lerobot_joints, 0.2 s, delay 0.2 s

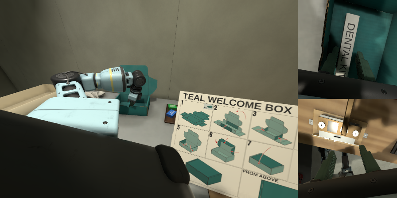R joints 157 52 -78 125 130 -106 81, 339 -213 1049, 0 1 -100, 0 -100 -1, 50. L joints 115 124 -82 116 82 -100 152, 178 652 844, -25 19 -95, 36 93 9, 36. Torso joints 287. Base. Head 77 30. Camera 170 89 1213, 19 85 -50, 98 -22 0
{"right_j1.pos": 157.3, "right_j2.pos": 52.1, "right_j3.pos": -78.4, "right_j4.pos": 125.2, "right_j5.pos": 129.5, "right_j6.pos": -106.3, "right_j7.pos": 81.3, "right_grip.pos": 45, "left_j1.pos": 114.6, "left_j2.pos": 123.5, "left_j3.pos": -82.0, "left_j4.pos": 116.5, "left_j5.pos": 81.7, "left_j6.pos": -100.2, "left_j7.pos": 151.7, "left_grip.pos": 33, "t1.pos": 287.1, "forward.pos": 0.0, "left.pos": 0.0, "turn_left.pos": 0.0, "pan.pos": 77.4, "tilt.pos": 29.8}

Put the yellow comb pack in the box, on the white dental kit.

{"right_j1.pos": 157.2, "right_j2.pos": 52.0, "right_j3.pos": -78.5, "right_j4.pos": 125.1, "right_j5.pos": 129.4, "right_j6.pos": -106.2, "right_j7.pos": 81.2, "right_grip.pos": 45, "left_j1.pos": 108.4, "left_j2.pos": 123.9, "left_j3.pos": -67.7, "left_j4.pos": 110.0, "left_j5.pos": 96.4, "left_j6.pos": -101.0, "left_j7.pos": 139.6, "left_grip.pos": 42, "t1.pos": 287.5, "forward.pos": 0.0, "left.pos": 0.0, "turn_left.pos": 0.0, "pan.pos": 77.3, "tilt.pos": 29.9}
